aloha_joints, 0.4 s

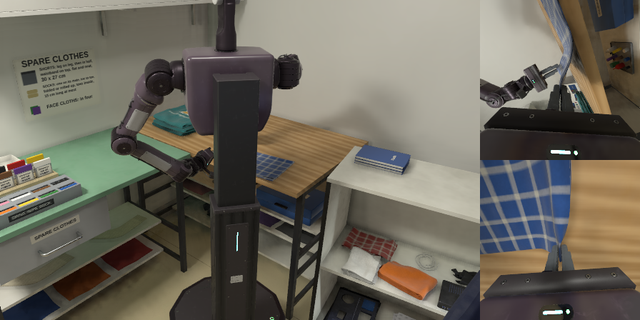R joints 83 26 -114 73 -62 -5 4, 556 -178 866, 9 -6 -99, 71 70 2, 6. L joints 17 33 -89 85 42 15 95, 417 -29 860, 70 -71 -3, 36 40 -84, 3. Torso joints 819. Base. Camera -1297 264 1661, 88 -21 -43, -22 -97 2
[0.291, 0.576, -1.546, 1.478, 0.736, 0.262, 1.666, 0.03, 1.457, 0.455, -1.985, 1.276, -1.078, -0.079, 0.069, 0.06, 0.819, 0.000, 0.000, 0.000]

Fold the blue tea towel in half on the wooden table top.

[0.321, 0.597, -1.608, 1.575, 0.776, 0.191, 1.386, 0.03, 1.499, 0.559, -1.977, 1.445, -1.076, -0.159, 0.103, 0.06, 0.819, 0.000, 0.000, 0.000]
